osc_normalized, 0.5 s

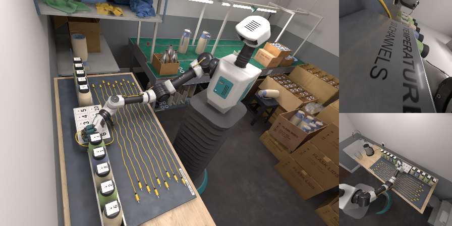R 748 -317 112, 95 -20 -26, 26 95 19, 0, tips 17 37 106, 19 56 107, 6 45 62, -10 43 56, -22 42 51. Base. Camera 921 253 870, -61 -40 -68, -68 70 21

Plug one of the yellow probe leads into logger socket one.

[0.011, -0.001, 0.066, 0.000, 0.000, 0.000, 1.00, 0.000, 0.000, 0.000, 0.000, 0.000, 0.000, 0.000, 0.000, 0.000, 0.000, 0.000, 0.000, 0.000, 0.000, 0.000, 0.000, 0.000, 0.000]
